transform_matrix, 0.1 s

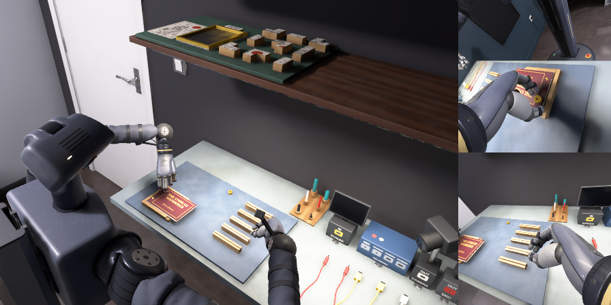R 496 -213 147, -7 70 -71, 100 9 0, 4, tips 15 37 124, 23 56 126, 6 56 125, -10 40 66, -22 39 59. L 481 258 58, 0 1 -100, 61 79 1, 34, tips 15 -22 125, 23 -71 125, 6 -71 125, -10 -41 65, -22 -40 59. Base. Camera -145 -678 1002, 60 56 -57, 69 -72 3
right matrix: -0.066 0.996 -0.067 0.496 0.706 0.094 0.702 -0.213 0.706 -0.001 -0.709 0.147; gripper: 0.004; thumb: 0.015 0.037 0.124; index: 0.023 0.056 0.126; middle: 0.006 0.056 0.125; ring: -0.010 0.040 0.066; little: -0.022 0.039 0.059
left matrix: -0.789 0.614 0.002 0.481 0.614 0.789 0.007 0.258 0.003 0.006 -1.000 0.058; gripper: 0.034; thumb: 0.015 -0.022 0.125; index: 0.023 -0.071 0.125; middle: 0.006 -0.071 0.125; ring: -0.010 -0.041 0.065; little: -0.022 -0.040 0.059
base: 0.000 0.000 0.000

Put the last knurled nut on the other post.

right matrix: -0.066 0.996 -0.067 0.496 0.706 0.094 0.702 -0.213 0.705 -0.001 -0.709 0.147; index: 0.024 0.056 0.125; little: -0.021 0.038 0.059
left matrix: -0.967 0.257 0.000 0.481 0.257 0.967 -0.002 0.257 -0.001 -0.002 -1.000 0.060; ring: -0.010 -0.041 0.067
